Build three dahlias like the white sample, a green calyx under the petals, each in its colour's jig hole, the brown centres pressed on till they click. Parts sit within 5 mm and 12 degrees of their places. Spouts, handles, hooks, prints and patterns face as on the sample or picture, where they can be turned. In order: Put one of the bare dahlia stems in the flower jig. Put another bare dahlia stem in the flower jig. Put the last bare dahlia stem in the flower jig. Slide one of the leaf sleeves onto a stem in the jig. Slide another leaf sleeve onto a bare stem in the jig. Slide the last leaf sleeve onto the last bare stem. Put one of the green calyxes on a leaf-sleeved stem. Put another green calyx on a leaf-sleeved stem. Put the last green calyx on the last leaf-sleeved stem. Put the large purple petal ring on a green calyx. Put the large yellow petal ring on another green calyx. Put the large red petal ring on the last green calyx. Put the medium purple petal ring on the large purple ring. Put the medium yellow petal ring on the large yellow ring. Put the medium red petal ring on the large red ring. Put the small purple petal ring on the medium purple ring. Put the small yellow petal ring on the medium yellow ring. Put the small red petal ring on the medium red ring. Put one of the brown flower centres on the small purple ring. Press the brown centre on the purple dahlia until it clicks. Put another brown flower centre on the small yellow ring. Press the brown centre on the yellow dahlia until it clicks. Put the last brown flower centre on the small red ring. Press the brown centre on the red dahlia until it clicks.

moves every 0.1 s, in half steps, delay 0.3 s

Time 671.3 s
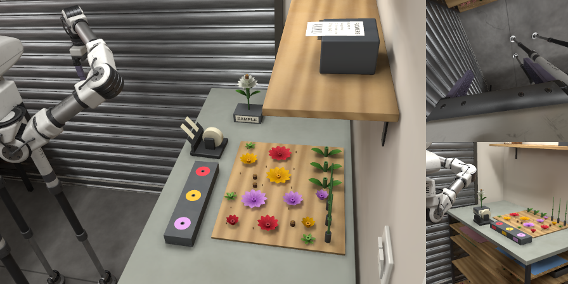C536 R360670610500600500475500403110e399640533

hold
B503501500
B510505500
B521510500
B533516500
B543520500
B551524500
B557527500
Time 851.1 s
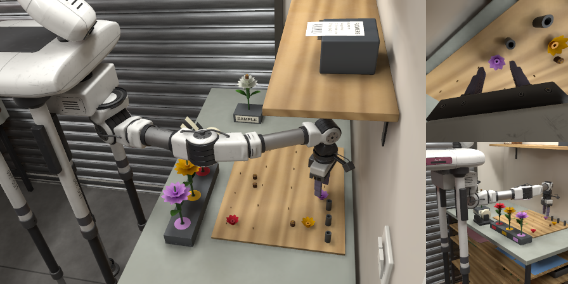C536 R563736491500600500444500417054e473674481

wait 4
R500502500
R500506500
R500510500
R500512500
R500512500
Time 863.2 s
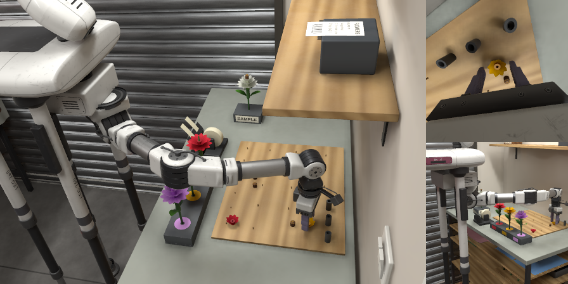C536 R546740462500600500454500411053e456675460

R500500500500500500497
hold
R500500500500500500497
hold
R500500500500500500497
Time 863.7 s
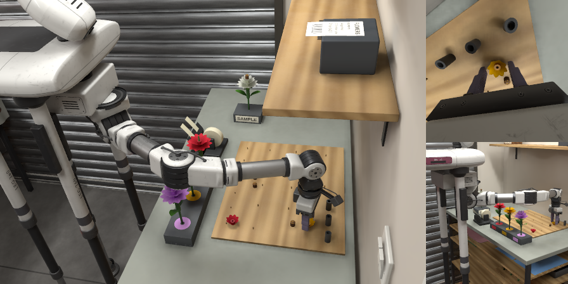C536 R546741462500600500454500411047e456675460

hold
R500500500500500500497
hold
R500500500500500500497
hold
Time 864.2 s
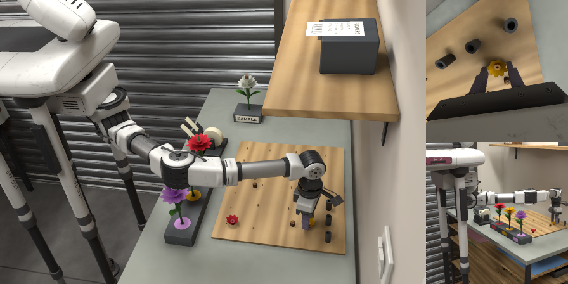C536 R546741462500600500454500411039e456675460

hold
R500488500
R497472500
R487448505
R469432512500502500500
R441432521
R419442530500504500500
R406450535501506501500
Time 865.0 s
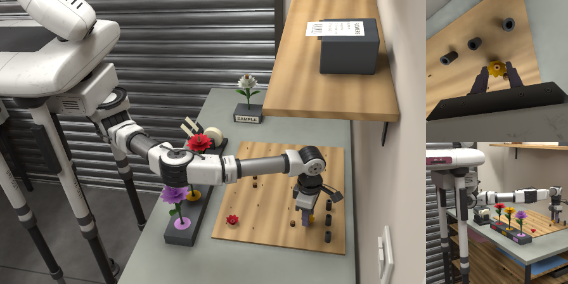C536 R545734463500600500454500411039e453670458

R402452536501506501500
R400452538501506501500
R400452538
R403452538501504501500
R403454538503506503500
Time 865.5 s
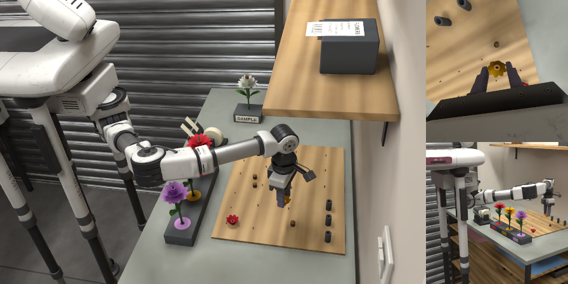C536 R524720471501600499451500413038e434660448

R402454536501506501500
R402454536501506501500
R402452536501506501500
R403452538e426466499
R403452538500504503500
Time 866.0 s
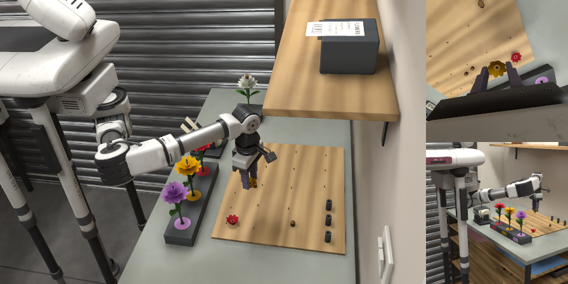C536 R500708481501600500447500415038e415652444

R403454538500506503500
R403454538501506501500
R403454535501506501500
R407460533501506501500e427486510
R419470530e437490511
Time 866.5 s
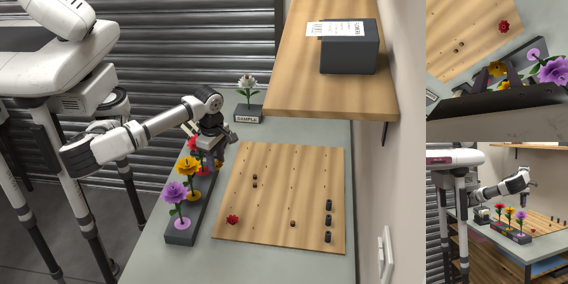C536 R475696491500600499443500418038e396644444

R447494521
R475512512
R493516504
R499506501501502501500
hold
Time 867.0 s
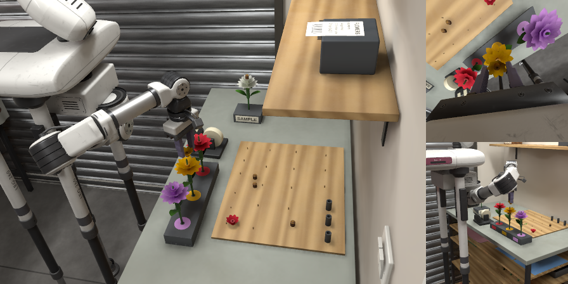C536 R457690498500600500441500420038e383643446

hold
hold
R500502500
R500506500
R501510499
R501512499
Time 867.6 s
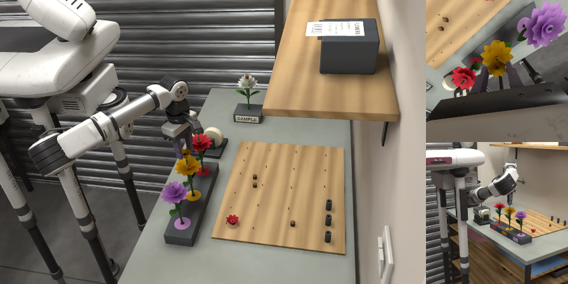C536 R456691498499600500440500420038e383643446

R500512500
R500512500
R500512500
R501512499
R501510499
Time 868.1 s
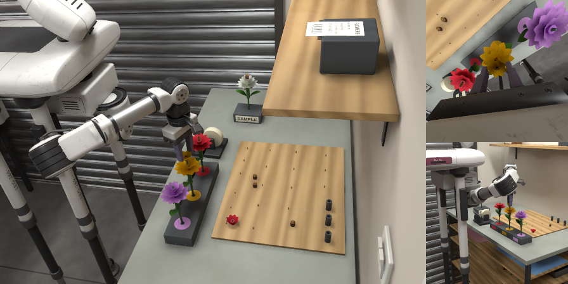C536 R456694498499600500440500420038e383644446

R501510499
R500510500
R500512500
R500508500500498500515
R500504500
